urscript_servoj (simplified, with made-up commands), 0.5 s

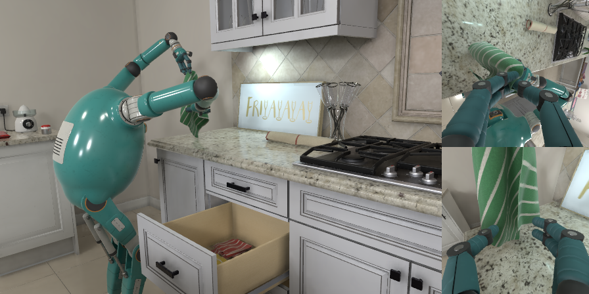R joints 111 92 -90 134 -53 -1 -121, 470 -60 1080, 42 87 -24, 90 -44 0, 56, tips 0 -37 145, 12 36 147, -12 36 146. L joints 139 61 -69 76 -49 86 -31, 496 38 1288, 11 -59 -80, -3 -81 59, 0, tips 0 0 143, 12 -3 145, -12 -7 145. Torso joints 421. Base. Camera -569 -1666 1242, 58 79 -19, 80 -60 -3
right: servoj([1.9304, 1.5998, -1.5728, 2.3313, -0.9163, -0.0094, -2.1096])
right: rq_move(142)
right: set_thumb([0.000, -0.037, 0.145])
right: set_index([0.012, 0.036, 0.147])
right: set_middle([-0.012, 0.036, 0.146])
left: servoj([2.4292, 1.0639, -1.2115, 1.3238, -0.8530, 1.5043, -0.5351])
left: rq_move(255)
left: set_thumb([0.000, 0.000, 0.143])
left: set_index([0.012, -0.003, 0.145])
left: set_middle([-0.012, -0.007, 0.145])
set_torso([0.421])
set_base([0.000, 0.000, 0.0000])

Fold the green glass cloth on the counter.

right: servoj([2.3886, 1.4191, -2.1127, 2.3648, -0.6568, -0.3263, -2.2655])
right: rq_move(141)
right: set_index([0.012, 0.036, 0.146])
left: set_thumb([0.000, -0.021, 0.129])
left: set_index([0.012, 0.015, 0.135])
left: set_middle([-0.012, 0.010, 0.136])
set_base([0.000, 0.000, -0.0001])
